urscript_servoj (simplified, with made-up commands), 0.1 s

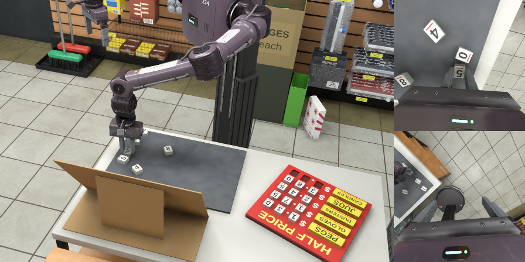R joints -38 142 53 107 -77 36 150, 463 -203 331, 0 0 -100, 0 -100 0, 110. L joints 85 19 -111 71 -68 2 7, 544 108 31, 0 1 -100, 68 -73 0, 25. Torso joints 774. Base. Camera 1156 1171 1084, -52 -59 -62, -77 63 5
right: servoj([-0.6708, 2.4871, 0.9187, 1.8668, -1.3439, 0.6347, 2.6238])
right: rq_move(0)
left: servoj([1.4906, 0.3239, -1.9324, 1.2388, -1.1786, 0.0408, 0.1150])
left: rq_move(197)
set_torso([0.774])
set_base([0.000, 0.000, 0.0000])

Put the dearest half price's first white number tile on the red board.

right: servoj([-0.6738, 2.4851, 0.9182, 1.8703, -1.3407, 0.6303, 2.6269])
left: servoj([1.5236, 0.3358, -1.9405, 1.2727, -1.1887, 0.0580, 0.1344])
left: rq_move(220)
set_torso([0.776])
set_base([0.000, 0.000, -0.0002])
